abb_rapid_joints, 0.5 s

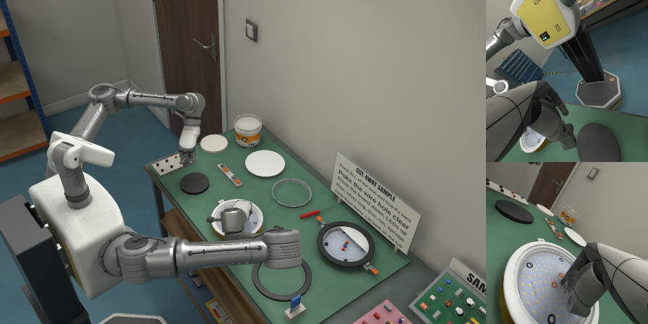R joints 83 58 -116 124 -3 -42 107, 576 -87 38, 19 12 -98, 82 53 22, 0, tips 22 47 87, 18 54 135, 7 47 81, -11 44 71. L joints 76 62 -61 104 127 -90 -81, 547 200 174, 6 2 -100, 78 62 6, 8, tips 17 -33 122, 18 -68 124, 7 -47 80, -11 -43 71. Torso joints 661. Base. Camera -202 -1000 1402, 49 57 -66, 76 -65 0
T_ROB_R: MoveAbsJ [83.1,58.1,-116.5,123.6,-2.6,-41.7,107.0], vmax, fine, tool0;
T_ROB_R: g_MoveTo 0.0;
T_ROB_R: Set_thumb [22.5,47.5,86.6];
T_ROB_R: Set_index [18.3,53.6,135.1];
T_ROB_R: Set_middle [6.7,47.3,80.6];
T_ROB_R: Set_ring [-11.1,43.6,71.3];
T_ROB_L: MoveAbsJ [76.2,61.6,-61.4,104.3,126.9,-90.1,-81.3], vmax, fine, tool0;
T_ROB_L: g_MoveTo 8.3;
T_ROB_L: Set_thumb [16.8,-32.8,122.1];
T_ROB_L: Set_index [18.2,-67.8,123.8];
T_ROB_L: Set_middle [6.6,-46.6,80.0];
T_ROB_L: Set_ring [-10.6,-43.4,70.9];
Set_torso [660.6];
Set_base [0.0,0.0,0.0];

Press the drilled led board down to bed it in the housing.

T_ROB_R: MoveAbsJ [81.3,57.2,-117.0,122.0,-4.1,-41.2,107.7], vmax, fine, tool0;
T_ROB_R: Set_thumb [22.9,47.4,86.4];
T_ROB_R: Set_index [18.8,49.2,133.8];
T_ROB_R: Set_middle [6.5,47.1,80.7];
T_ROB_R: Set_ring [-11.1,43.6,71.2];
T_ROB_L: MoveAbsJ [69.6,68.3,-60.5,98.3,125.3,-78.3,-68.8], vmax, fine, tool0;
T_ROB_L: g_MoveTo 7.5;
T_ROB_L: Set_thumb [16.8,-33.8,122.1];
T_ROB_L: Set_index [18.6,-68.0,123.9];
T_ROB_L: Set_middle [6.7,-46.7,80.7];
T_ROB_L: Set_ring [-10.6,-43.4,71.9];
Set_base [-0.3,0.1,0.0];
